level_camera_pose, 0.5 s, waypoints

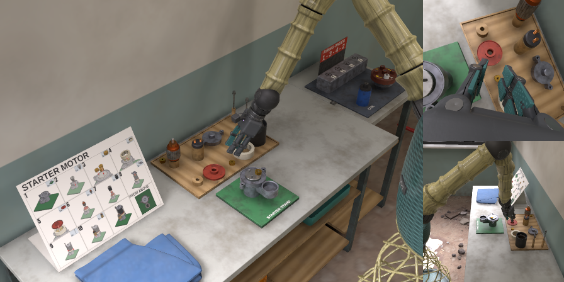R 79 1242 1533, -47 88 -5, -11 0 99, 33. Camera 1358, 0 62 78, 100 0 0
R520811633453588495489500599033

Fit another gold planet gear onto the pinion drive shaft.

R516821640454589494487500599033
